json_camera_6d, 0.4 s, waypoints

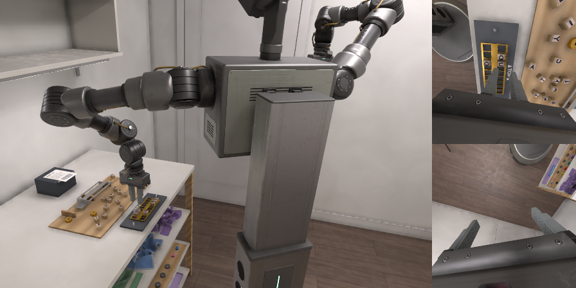R 472 -295 1381, -4 92 39, -95 8 -29, 110. L -315 218 1161, -4 92 39, -92 -19 35, 24. Base. Camera 742, 4 -92 -39
{"right": {"position": [0.472, -0.295, 1.381], "rotation": [0.295, 0.388, -0.873, -0.955, 0.078, -0.288], "gripper": 0.110}, "left": {"position": [-0.315, 0.218, 1.161], "rotation": [-0.392, 0.349, -0.851, -0.919, -0.188, 0.346], "gripper": 0.024}, "base": [0.000, 0.000, 0.000]}

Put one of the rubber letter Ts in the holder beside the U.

{"right": {"position": [0.471, -0.295, 1.381], "rotation": [0.295, 0.387, -0.874, -0.955, 0.078, -0.287], "gripper": 0.110}, "left": {"position": [-0.405, 0.205, 1.206], "rotation": [-0.711, 0.252, -0.657, -0.702, -0.309, 0.641], "gripper": 0.024}, "base": [0.000, 0.000, 0.000]}
